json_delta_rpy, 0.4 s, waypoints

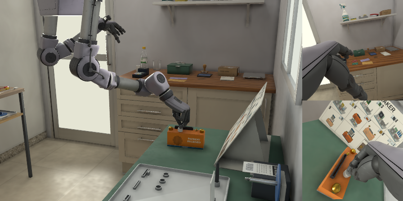R 352 -326 99, 2 -1 -100, 66 -75 2, 0, tips 13 46 122, 21 48 124, 5 46 123, -12 43 56, -28 40 52. L 439 331 451, 62 -12 -77, -64 -66 -41, 96, tips 15 13 123, 26 -106 124, 5 -107 125, -16 -106 122, -40 -102 103. Base. Camera -487 -1280 550, 56 79 -26, 81 -58 -1

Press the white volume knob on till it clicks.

{"right": {"position": {"x": -4.1, "y": 2.9, "z": -1.8}, "rotation": {"roll": 0.4, "pitch": 1.0, "yaw": -0.1}, "thumb": {"thumb_x": 8.1, "thumb_y": 37.1, "thumb_z": -25.0}, "index": {"index_x": -2.0, "index_y": -20.6, "index_z": -11.8}, "middle": {"middle_x": 0.0, "middle_y": -17.0, "middle_z": -12.0}, "ring": {"ring_x": 0.0, "ring_y": 1.1, "ring_z": -2.2}, "little": {"little_x": 0.0, "little_y": 1.0, "little_z": -2.3}}, "left": {"position": {"x": -1.1, "y": 1.2, "z": 0.5}, "rotation": {"roll": 0.1, "pitch": 0.1, "yaw": 0.0}, "thumb": {"thumb_x": -0.7, "thumb_y": 0.0, "thumb_z": 0.2}, "index": {"index_x": 0.0, "index_y": 0.7, "index_z": -0.1}, "middle": {"middle_x": 0.0, "middle_y": 0.7, "middle_z": 0.0}}, "base": {"forward": -0.2, "left": -0.1, "turn_left": 0.0}}
